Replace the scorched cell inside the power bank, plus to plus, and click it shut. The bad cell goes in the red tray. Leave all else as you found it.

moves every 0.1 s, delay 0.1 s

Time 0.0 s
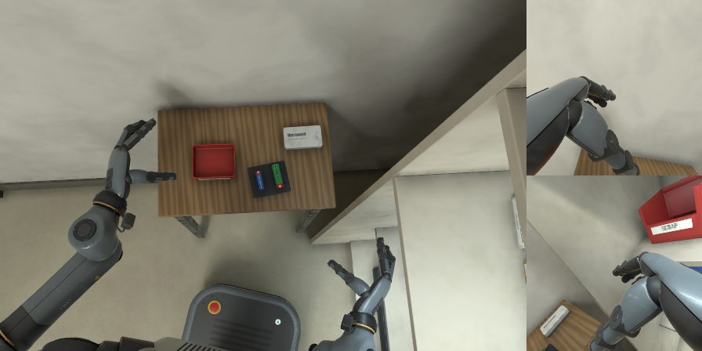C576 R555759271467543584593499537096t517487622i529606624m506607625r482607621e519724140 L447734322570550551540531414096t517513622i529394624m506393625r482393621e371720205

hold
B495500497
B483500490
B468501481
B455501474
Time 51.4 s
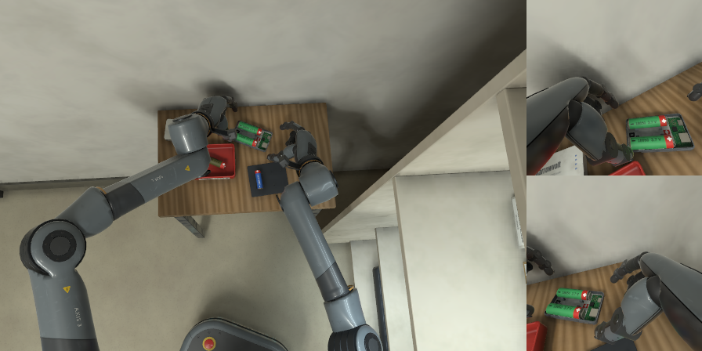C576 R512785343440576523544508589047t517503624i527589625m506544575r487540566e550754221 L479782356532594495500495400044t517495624i527413625m506456575r487460567e410703268

L472500498501497499500
L472500498500497499500
L472500498500497499500
L471501498500497499500
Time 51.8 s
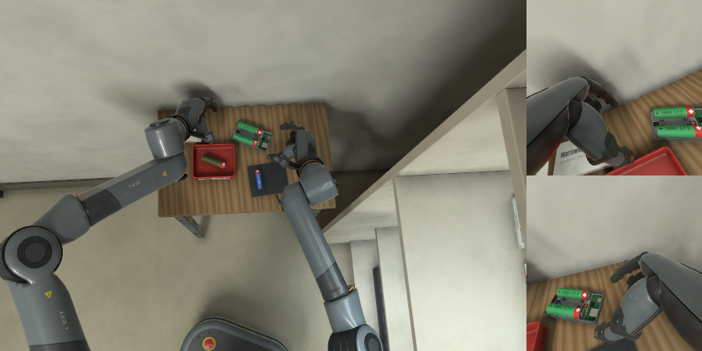C576 R512785343440576523544508589047t517503624i527589625m506544575r487540566e550754221 L467782355535594498505496400046t517496623i527412625m506456575r487460567e401702264

L472500498500497498500
L472500498501496498500
L475501498501497499500e487498492
L481503499500498499500
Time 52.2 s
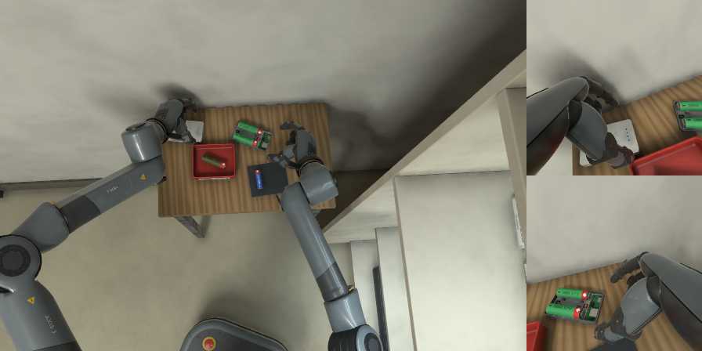C576 R512785343440576523544508589047t517503624i527589625m506544575r487540566e550754221 L454782355537593500510496401046t517496623i527412625m506456575r487460567e392702260

L489504499
L495505499
L499503500
hold
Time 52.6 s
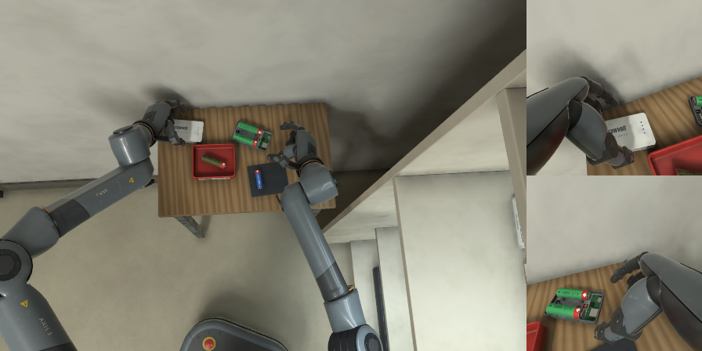C576 R512785343440576523544508589047t517503624i527589625m506544575r487540566e550754221 L448784354538593501512496401046t517496623i527412625m506456575r487460567e390702258

L500500500
L500500500
hold
L500501500
L500505500
L501510499t500497500i499504500
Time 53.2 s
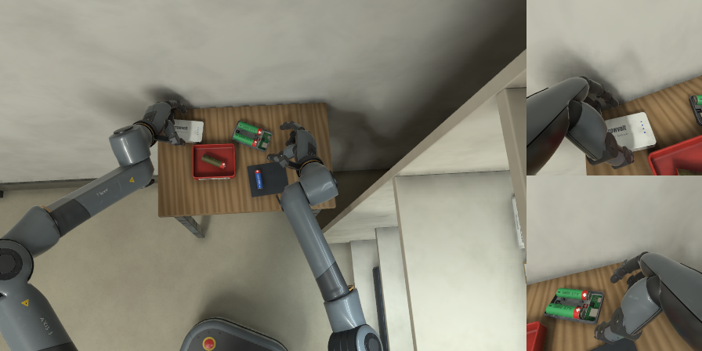C576 R512785343440576523544508589047t517503624i527589625m506544575r487540566e550754221 L448784354538593501512496401046t517496623i527412625m506456575r487460567e390702258

L501513499500499500500t500495500i499507500
L500513500t500495500
L500510500t500496500i499506500
L500506500t500497500i499505500
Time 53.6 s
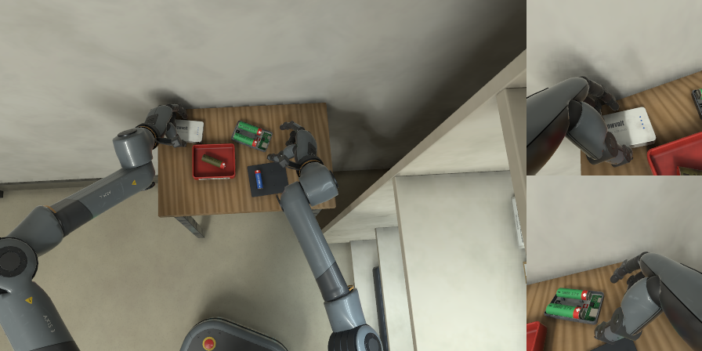C576 R512785343440576523544508589047t517503624i527589625m506544575r487540566e550754221 L449789354538593501513496401039t517492623i527418625m506456575r487460567e390705259

Lt500501500i500501500
L500501499t501485499i499515498m500500499r500500499
Lt502466494i497532492m500500497r500500497
Lt504454487i496543484
